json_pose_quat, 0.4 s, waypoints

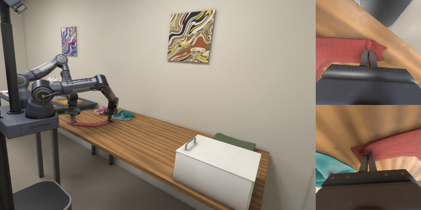R 616 -115 20, 9 37 -93, -97 24 0, 4. L 358 32 18, 0 0 -100, -50 87 0, 4. Base. Camera -351 -1351 550, 79 57 -23, 60 -80 8
{"right": {"position": [0.616, -0.115, 0.020], "rotation": [0.152, -0.604, 0.773, 0.119], "gripper": 0.004}, "left": {"position": [0.358, 0.032, 0.018], "rotation": [0.000, -0.257, 0.966, 0.001], "gripper": 0.004}, "base": [0.000, 0.000, 0.000]}

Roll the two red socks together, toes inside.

{"right": {"position": [0.624, -0.116, 0.020], "gripper": 0.021}, "left": {"position": [0.354, 0.039, 0.018], "gripper": 0.023}}
